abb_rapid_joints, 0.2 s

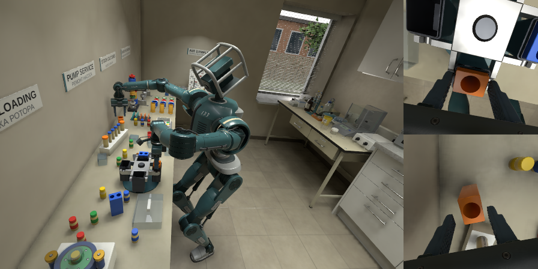R joints 102 63 -116 55 -77 81 -102, 492 -573 124, 0 0 -100, -100 -2 0, 52. L joints 104 24 -108 117 -83 74 -106, 349 50 127, -1 1 -100, -28 -96 0, 56. Torso joints 356. Base. Camera 534 849 762, -41 -78 -48, -91 39 14
T_ROB_R: MoveAbsJ [102.3,63.5,-116.1,55.2,-76.8,80.7,-102.0], vmax, fine, tool0;
T_ROB_R: g_MoveTo 51.8;
T_ROB_L: MoveAbsJ [104.1,24.0,-107.6,117.4,-83.3,74.2,-105.6], vmax, fine, tool0;
T_ROB_L: g_MoveTo 56.5;
Set_torso [355.9];
Set_base [0.0,0.0,0.0];

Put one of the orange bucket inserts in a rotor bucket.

T_ROB_R: MoveAbsJ [100.5,63.6,-116.1,55.0,-76.5,78.9,-101.9], vmax, fine, tool0;
T_ROB_L: g_MoveTo 63.4;
Set_base [0.1,0.2,0.0];
